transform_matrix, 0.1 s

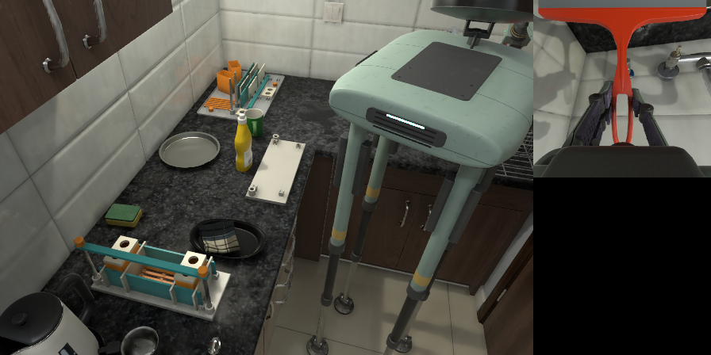R 827 -10 296, 63 16 -76, -25 97 0, 28. Base. Camera -911 -192 907, 59 47 -65, 63 -78 0
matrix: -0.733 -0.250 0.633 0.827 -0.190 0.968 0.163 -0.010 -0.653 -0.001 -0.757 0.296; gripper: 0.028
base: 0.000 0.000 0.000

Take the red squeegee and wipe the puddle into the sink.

matrix: -0.766 -0.174 0.619 0.763 -0.133 0.985 0.111 -0.003 -0.629 0.003 -0.777 0.297; gripper: 0.000
